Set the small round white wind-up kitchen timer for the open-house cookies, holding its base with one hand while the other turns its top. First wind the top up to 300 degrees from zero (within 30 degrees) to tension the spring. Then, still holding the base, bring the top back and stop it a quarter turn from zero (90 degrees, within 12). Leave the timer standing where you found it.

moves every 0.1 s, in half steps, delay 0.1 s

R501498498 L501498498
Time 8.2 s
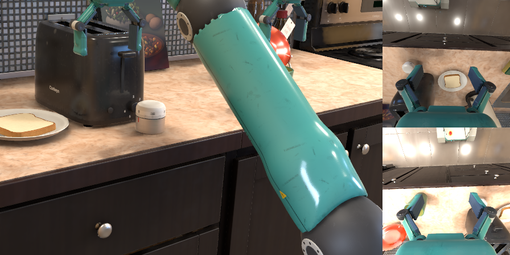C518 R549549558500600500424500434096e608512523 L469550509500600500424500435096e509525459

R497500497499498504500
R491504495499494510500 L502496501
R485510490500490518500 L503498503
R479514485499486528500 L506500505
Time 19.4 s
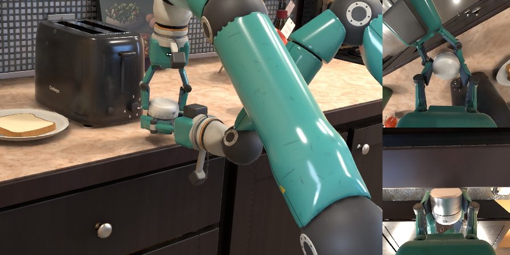C518 R491590547435508576424502435060e572529512 L492581545496599510400497493061e518528472

L501498498494614513500
L501496498494614513500
L501496498495614512500
L501496498495614512500
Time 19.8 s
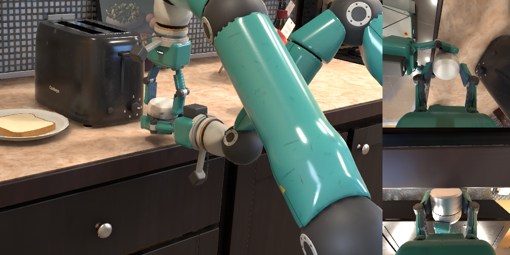C518 R491590547435508576424503435060e572529512 L492581545496599509428491569061e518528472

L500496497495612512500
L501496498495612512500
L500496500495614512500
L500496500495614512500
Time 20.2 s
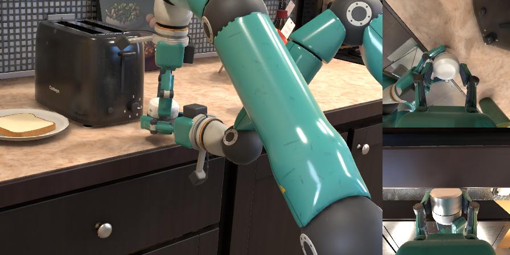C518 R491590547435508576424503435060e572528512 L492581545495599509502491600061e518528472

L501496498495610512500
L501496498497604510500
L501496498496578507500
L500496500496550505500
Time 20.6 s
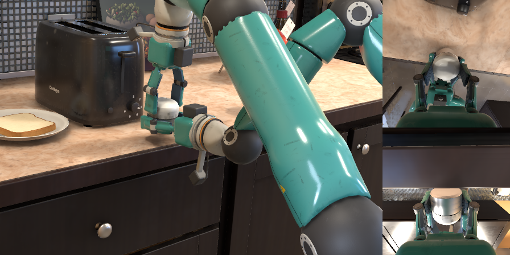C518 R491590547435509576424503435060e572528512 L492581545495599510571497570061e518527471

L501496498499524502500
L501496498
L501496498500502500500
hold
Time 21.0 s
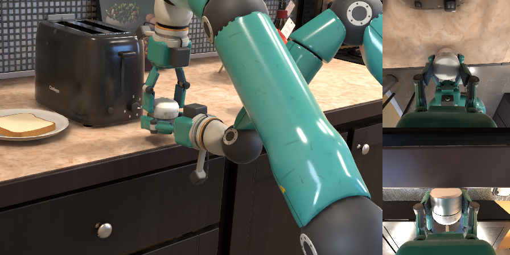C518 R491590547435509576424503435060e572528512 L492581545495599509581498559061e518527472

L501496498500498500500
L501496498501484498500
R501496498 L501496498503464497500
L500496500504434493500
L500496500505410491500
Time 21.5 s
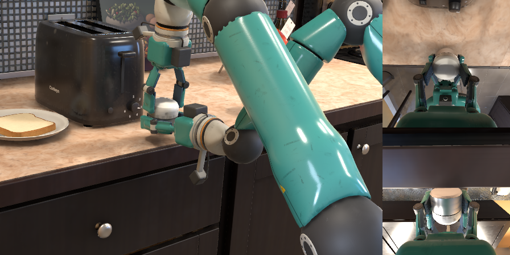C518 R491590547434509575425503434060e573528512 L492581545495599509573497568061e518527472

L501496498505398491500
L501496498505396491500
L501496498506396490500
L501498498506396490500
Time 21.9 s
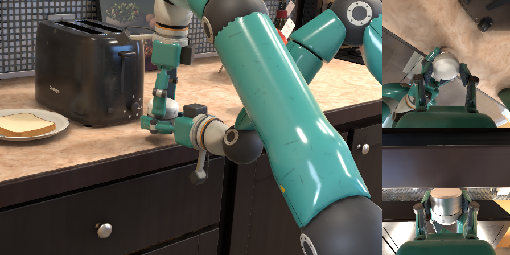C518 R491590547434508575425503434060e572528512 L492581545495599509512491599061e518528472

L501498498505396491500
L501496498505396491500
R501496498498502499500 L501496498505396491500
L501496498505396491500
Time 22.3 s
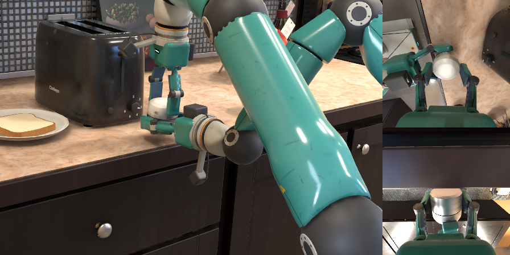C518 R491590547434508575425503434060e572528512 L492581545495599509441490580061e518528472

R500496500 L500496500505398491500
L500496500505398491500
L501498498505396491500
L501498498505396491500
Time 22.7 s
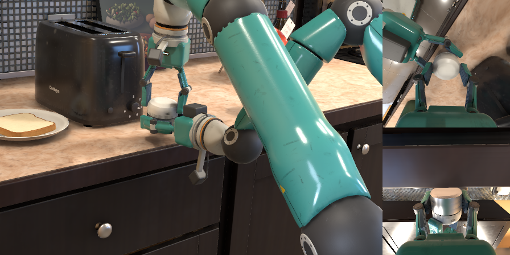C518 R490590547435509575425503434060e572528512 L492581545496600509402494518061e518528472

L501496498505396491500
L501496498505396491500
L501498498505398491500
L501498498504406493500
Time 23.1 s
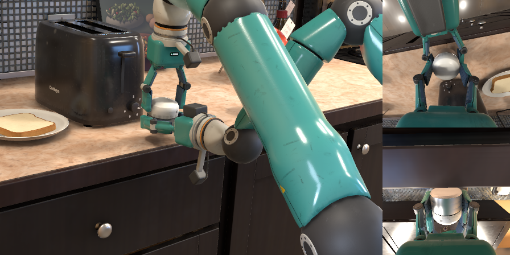C518 R490590547435509575425502434060e573528512 L492581545496599510416502446061e518528472

L501496498502428494500
L501496498501454498500
L501496498500478500500
hold
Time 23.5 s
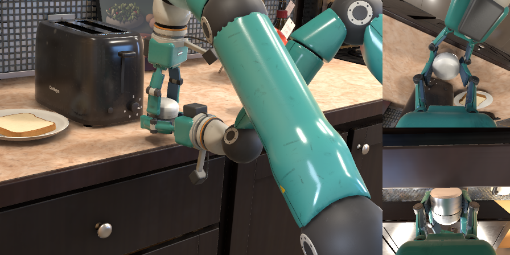C518 R490590547435509575425502434060e573528512 L492581545496599510455507411061e518528471

hold
L501498498499498502521
hold
hold
